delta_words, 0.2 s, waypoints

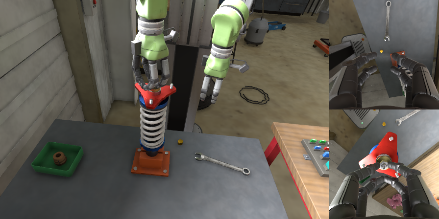R -22 321 481, 0 100 0, 68 0 -74, 14, tips 18 -15 146, 18 15 146, -18 5 143, -18 -5 143. L 183 405 559, 0 100 0, -35 0 -94, 33, tips 18 24 146, 18 -24 147, -18 -24 146, -18 24 146. Base. Camera 726, 4 65 76, 100 -6 0

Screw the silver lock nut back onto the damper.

R left 5 up 1 away 8 cw 30 close 14t501516493i500478489m500486492r500514492 L right 0 tipaway 0 open 1t500500500m500499500r500500500 B500500500
